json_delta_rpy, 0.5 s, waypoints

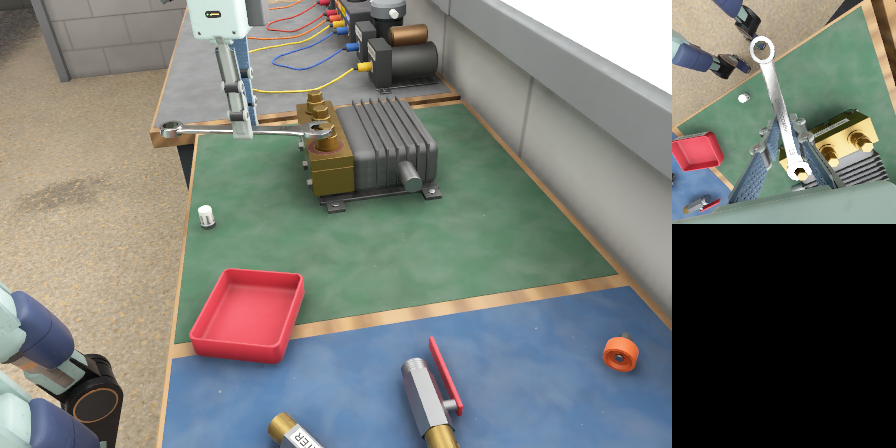R 427 -22 973, 0 0 -100, 61 79 0, 20. Base. Camera 200 -681 1275, 39 71 -58, 86 -51 -6

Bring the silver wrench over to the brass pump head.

{"arm": {"position": {"x": 6.8, "y": -5.4, "z": 0.8}, "rotation": {"roll": 0.1, "pitch": 0.1, "yaw": 1.6}, "grip": 0.00}, "base": {"forward": -0.2, "left": 0.1, "turn_left": 0.0}}
